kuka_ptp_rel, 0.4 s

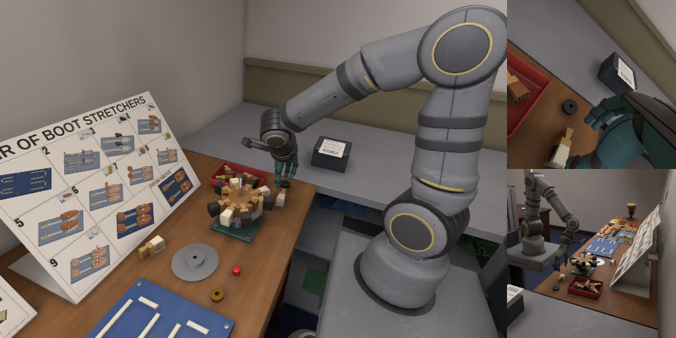R joints 27 3 15 129 -46 57 119, 345 -173 80, 1 1 -100, -22 -98 -1, 45, tips 13 10 105, 20 66 105, 5 68 105. Torso joints 472. Base. Camera 209 430 486, 30 -80 -53, -92 -38 6

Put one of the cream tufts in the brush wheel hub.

PTP_REL {A1 3.56, A2 13.30, A3 2.11, A4 -16.71, A5 13.02, A6 20.79, A7 24.71}
GRIP(30.2)
SET_thumb({thumb_x 0.1, thumb_y 2.5, thumb_z 0.1})
SET_index({index_x 0.0, index_y -0.6, index_z 0.1})
SET_middle({middle_x 0.0, middle_y -2.6, middle_z 0.1})
